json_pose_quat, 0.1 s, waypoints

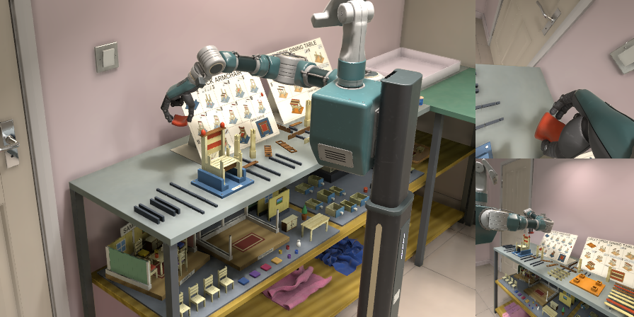R 598 65 211, 6 -10 -99, 89 45 1, 45, tips 15 16 125, 23 76 125, 6 75 126, -10 41 65, -21 39 58. Base. Camera -649 1665 1037, 49 -76 -43, -84 -54 1
{"arm": {"position": [0.598, 0.065, 0.211], "rotation": [0.050, 0.524, 0.850, -0.027], "gripper": 0.045, "thumb": [0.015, 0.016, 0.125], "index": [0.023, 0.076, 0.125], "middle": [0.006, 0.075, 0.126], "ring": [-0.010, 0.041, 0.065], "little": [-0.021, 0.039, 0.058]}, "base": [0.000, 0.000, 0.000]}

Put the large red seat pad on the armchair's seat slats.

{"arm": {"position": [0.558, 0.068, 0.235], "rotation": [0.067, 0.416, 0.906, -0.032], "gripper": 0.040, "thumb": [0.015, 0.020, 0.124], "index": [0.023, 0.075, 0.125], "middle": [0.006, 0.074, 0.125], "little": [-0.021, 0.039, 0.059]}, "base": [-0.001, 0.000, 0.000]}
